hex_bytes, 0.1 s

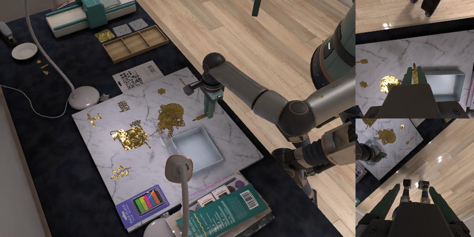R 240 587 892, 0 100 0, 26 0 97, 80. L 100 884 699, 0 100 1, 48 1 -88, 14. Camera 1708, -1 80 61, 100 1 0

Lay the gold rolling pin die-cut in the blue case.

80080080080080080000072C8AE8187F4801823D99
